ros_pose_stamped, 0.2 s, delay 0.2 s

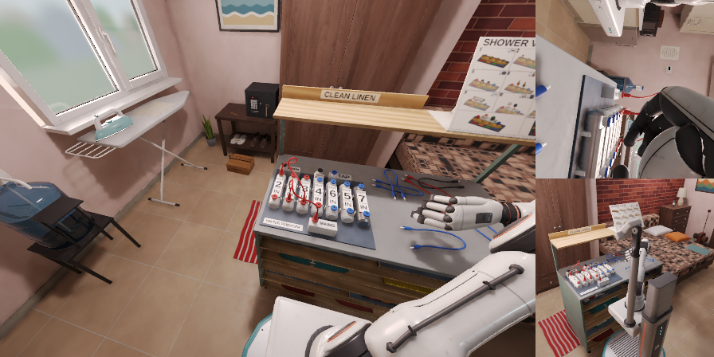R 552 -277 992, 63 57 -52, -61 78 12, 16, tips 24 40 154, 25 93 157, 8 62 106, -14 57 94, -30 55 85. Base. Head 14 43. Camera 22 171 1542, 71 17 -69, 23 -97 0
pose: {position: {x: 0.5523, y: -0.2768, z: 0.9921}, orientation: {x: -0.257, y: 0.834, z: 0.207, w: 0.443}}
gripper: {position: 0.0160}
thumb: {thumb_x: 0.0243, thumb_y: 0.0399, thumb_z: 0.1542}
index: {index_x: 0.0246, index_y: 0.0927, index_z: 0.1567}
middle: {middle_x: 0.0085, middle_y: 0.0618, middle_z: 0.1056}
ring: {ring_x: -0.0145, ring_y: 0.0569, ring_z: 0.0943}
little: {little_x: -0.0300, little_y: 0.0552, little_z: 0.0850}
base: {forward: 0.0000, left: 0.0000, turn_left: 0.000}
head: {pan: 0.236, tilt: 0.757}

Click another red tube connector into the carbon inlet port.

pose: {position: {x: 0.5521, y: -0.2759, z: 0.9926}, orientation: {x: -0.258, y: 0.834, z: 0.206, w: 0.442}}
gripper: {position: 0.0164}
thumb: {thumb_x: 0.0244, thumb_y: 0.0395, thumb_z: 0.1545}
index: {index_x: 0.0245, index_y: 0.0928, index_z: 0.1567}
middle: {middle_x: 0.0083, middle_y: 0.0619, middle_z: 0.1056}
ring: {ring_x: -0.0147, ring_y: 0.0570, ring_z: 0.0943}
little: {little_x: -0.0295, little_y: 0.0552, little_z: 0.0853}
base: {forward: -0.0004, left: -0.0608, turn_left: -0.001}
